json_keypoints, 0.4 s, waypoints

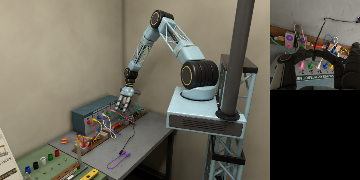R 571 -407 160, 9 23 -97, 3 97 23, 0, tips 0 -14 158, 30 119 162, 0 7 160, -30 117 163. Base. Camera 78 1042 832, 26 -91 -32, -96 -28 1
{"arm": {"points": [560.3, -434.6, 276.4, 570.6, -416.7, 157.8, 571.1, -397.3, 162.5], "thumb": [0.0, -14.5, 157.9], "index": [30.3, 119.0, 162.1], "middle": [0.0, 7.2, 160.4], "ring": [-30.3, 117.0, 162.9]}, "base": [0.0, 0.0, 0.000]}

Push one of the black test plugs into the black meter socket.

{"arm": {"points": [544.7, -548.2, 224.3, 587.5, -532.5, 112.8, 591.4, -513.8, 118.8], "thumb": [0.0, -12.3, 156.8], "index": [30.3, 119.7, 160.8], "middle": [0.0, 2.4, 157.7], "ring": [-30.3, 117.1, 162.8]}}
